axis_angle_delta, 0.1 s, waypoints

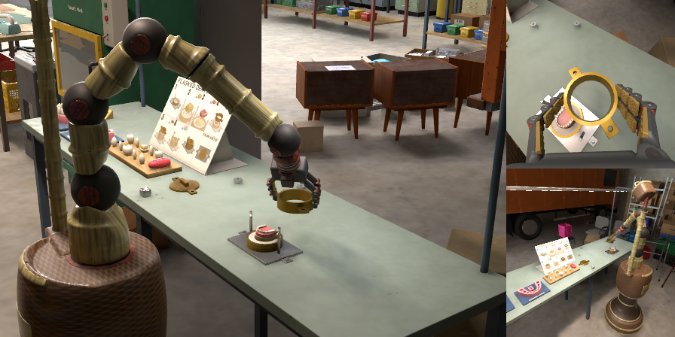R 558 -142 1004, 41 44 -80, 74 -67 1, 102. Base. Camera -428 -1745 1786, 44 83 -35, 88 -47 0

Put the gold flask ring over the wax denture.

position: -5.0 1.5 -0.3; rotation: 0.02 0.03 1.00 14.3; gripper: 9.2
base: 0.0 0.0 0.0
